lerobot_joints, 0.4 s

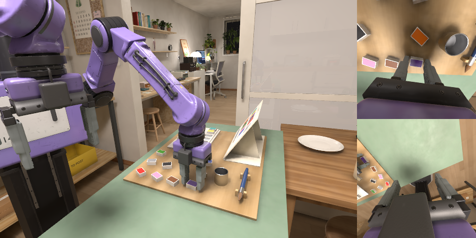R joints 135 12 62 81 104 103 -156, 489 -15 230, 0 0 -100, 0 -100 0, 94. L joints 137 -6 -7 91 27 -56 -76, 551 261 29, 0 0 -100, 99 15 0, 40. Torso joints 674. Base. Camera 846 -93 371, -66 69 -31, 73 68 -5
{"right_j1.pos": 135.5, "right_j2.pos": 11.8, "right_j3.pos": 62.2, "right_j4.pos": 80.8, "right_j5.pos": 104.2, "right_j6.pos": 102.7, "right_j7.pos": -156.4, "right_grip.pos": 100, "left_j1.pos": 137.3, "left_j2.pos": -5.7, "left_j3.pos": -7.3, "left_j4.pos": 90.7, "left_j5.pos": 27.0, "left_j6.pos": -56.0, "left_j7.pos": -76.2, "left_grip.pos": 43, "t1.pos": 673.6, "forward.pos": 0.0, "left.pos": 0.0, "turn_left.pos": 0.0}

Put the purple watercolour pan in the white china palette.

{"right_j1.pos": 135.5, "right_j2.pos": 11.8, "right_j3.pos": 62.2, "right_j4.pos": 80.8, "right_j5.pos": 104.2, "right_j6.pos": 102.7, "right_j7.pos": -156.4, "right_grip.pos": 100, "left_j1.pos": 137.2, "left_j2.pos": -5.7, "left_j3.pos": -7.3, "left_j4.pos": 90.6, "left_j5.pos": 27.0, "left_j6.pos": -56.0, "left_j7.pos": -76.2, "left_grip.pos": 28, "t1.pos": 673.6, "forward.pos": -0.2, "left.pos": 0.0, "turn_left.pos": 0.0}
